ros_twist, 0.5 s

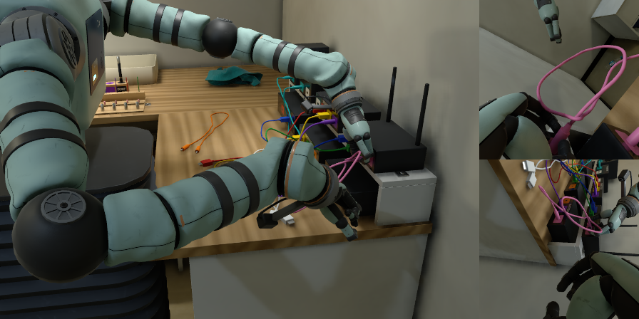R 512 -330 121, 56 -26 -79, 41 91 0, 8, tips 14 25 91, 15 54 92, 5 37 63. L 616 -92 121, 24 -9 -97, -5 99 -11, 5, tips 15 -27 89, 15 -51 91, 5 -37 59. Base. Camera 252 -894 531, 12 90 -43, 99 -14 -2

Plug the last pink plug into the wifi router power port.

right_twist: {linear: {x: 0.000, y: 0.000, z: 0.000}, angular: {x: 0.00, y: 0.00, z: 0.00}}
right_gripper: {position: 0.008}
right_thumb: {thumb_x: 0.000, thumb_y: 0.000, thumb_z: 0.000}
right_index: {index_x: 0.000, index_y: 0.000, index_z: 0.000}
right_middle: {middle_x: 0.000, middle_y: 0.000, middle_z: 0.000}
left_twist: {linear: {x: -0.033, y: -0.003, z: 0.000}, angular: {x: 0.00, y: -0.11, z: 0.00}}
left_gripper: {position: 0.011}
left_thumb: {thumb_x: 0.000, thumb_y: 0.003, thumb_z: 0.002}
left_index: {index_x: -0.001, index_y: 0.000, index_z: -0.001}
left_middle: {middle_x: 0.000, middle_y: 0.001, middle_z: 0.005}
cmd_vel: {linear: {x: 0.000, y: 0.000}, angular: {z: 0.000}}
